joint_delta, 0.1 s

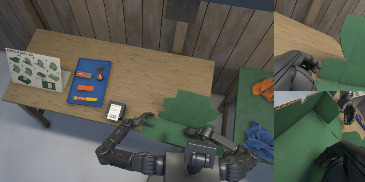R joints 25 41 -59 122 -141 63 170, 400 -61 818, 9 -12 -99, 30 95 -9, 40, tips 13 13 105, 18 66 105, 3 66 105, -10 66 102, -23 67 92. L joints 18 62 -52 93 -22 28 146, 483 203 852, -11 -92 -37, -99 10 6, 58, tips 13 -4 105, 18 -75 105, 3 -75 105, -11 -75 102, -22 -75 92. Torso joints 754. Base. Camera -121 225 2594, 43 6 -90, 8 -100 -2

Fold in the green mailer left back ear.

R500494492488495507497505t500500500i503510500m500500500r500499500l500500499 L683421388367419544634499t500500500i500500500m500500500r500500500l500498499 B500500500
